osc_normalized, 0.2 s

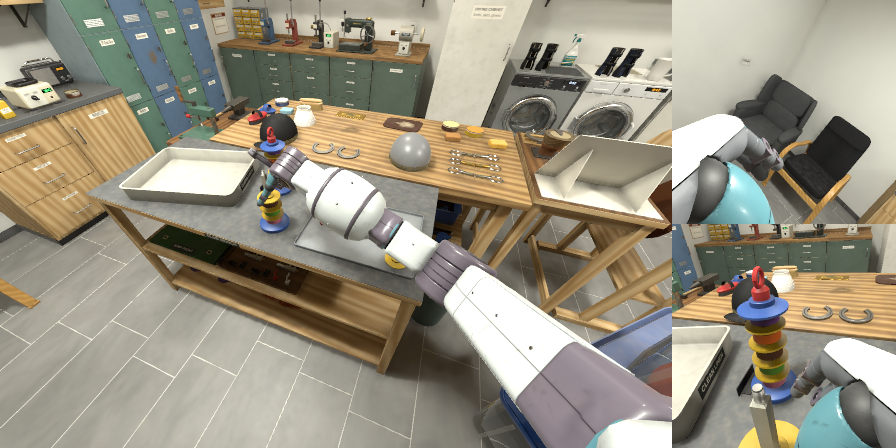R 857 188 171, 15 55 -82, 94 -33 -4, 84, tips 22 -12 152, 21 129 152, 9 55 93. L 498 492 619, 70 49 -52, 57 -82 0, 119, tips 21 13 152, 30 -130 154, 6 -130 154. Base. Head -2 45. Camera 158 -3 688, 71 -3 -70, -4 -100 0

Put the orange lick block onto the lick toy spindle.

[-0.004, -0.009, 0.013, 0.000, 0.000, 0.000, -0.39, 0.001, 0.027, 0.004, 0.001, -0.037, 0.001, 0.000, 0.000, 0.000, 0.000, 0.000, 0.000, 0.000, 0.000, 0.000, -1.00, 0.000, 0.000, 0.000, 0.000, 0.000, 0.000, 0.000, 0.000, 0.000, 0.000, 0.000, 0.000, 0.000, 0.000]
